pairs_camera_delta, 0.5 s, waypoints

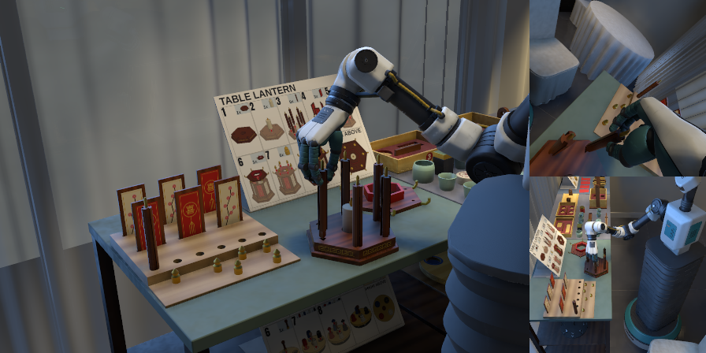R 115 -1 1217, 4 94 35, -83 23 -52, 14, tips 16 31 125, 24 61 125, 6 60 125, -10 41 61, -21 40 55. Base. Camera 611, -5 -93 -36

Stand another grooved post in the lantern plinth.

position x=+1 y=+9 z=+4 rotation rx=+0.1 ry=+0.1 rz=-0.1 grip=-13 thumb thumb_x=+0 thumb_y=+6 thumb_z=-2 index index_x=+0 index_y=-2 index_z=-1 middle middle_x=+0 middle_y=-3 middle_z=-1 ring ring_x=+0 ring_y=+0 ring_z=+1 little little_x=+0 little_y=+0 little_z=+0 | base forward=+0 left=+0 turn_left=+0.0
